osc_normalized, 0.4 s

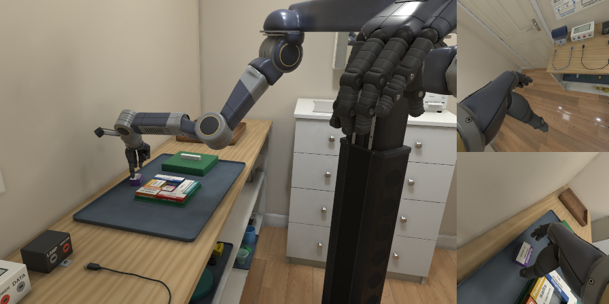R 462 -553 62, 0 -1 -100, -42 -91 0, 79, tips 15 -1 124, 24 94 126, 6 94 126, -10 40 66, -21 39 60. L 383 390 460, 0 0 -100, -100 0 0, 96, tips 15 12 123, 21 -106 124, 4 -106 125, -13 -107 122, -28 -104 102. Base. Camera 701 631 542, -44 -83 -33, -88 47 0

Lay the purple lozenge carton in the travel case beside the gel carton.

[-0.003, -0.005, -0.071, 0.000, 0.000, 0.000, -0.48, -0.001, 0.027, 0.001, 0.000, -0.022, 0.000, 0.000, -0.029, 0.001, 0.000, 0.000, 0.000, 0.000, 0.000, 0.000, 0.000, 0.000, 0.000, 0.000, 0.000, 0.000, -1.00, 0.000, 0.000, 0.000, 0.000, 0.000, 0.000, 0.000, 0.000, 0.000, 0.000, 0.000, 0.000, 0.000, 0.000, 0.000, 0.000, 0.000, 0.000]
